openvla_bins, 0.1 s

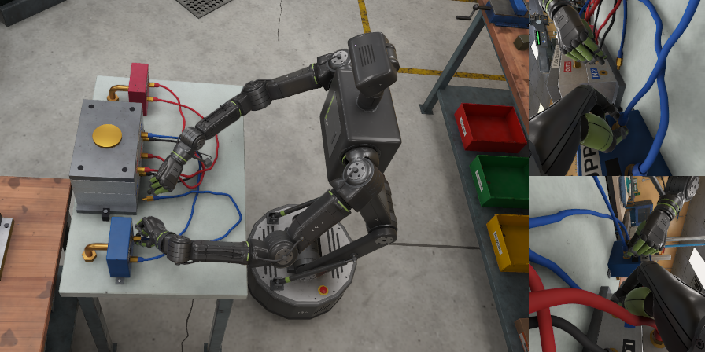R -371 51 1791, -79 45 41, 6 74 -67, 0, tips 8 55 120, 19 37 120, 6 48 67, -10 43 56, -22 42 51. L -389 194 1684, -80 36 49, 5 84 -54, 3, tips 18 -35 123, 17 -60 124, 7 -46 63, -10 -43 56, -22 -42 51. Base. Camera 1620, 14 -54 -83

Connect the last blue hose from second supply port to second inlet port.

128 128 128 128 128 128 0 128 128 128 128 128 128 128 128 128 128 128 128 128 128 128 125 128 127 128 127 129 1 128 128 128 128 128 128 128 128 128 128 128 128 128 128 128 128 128 128
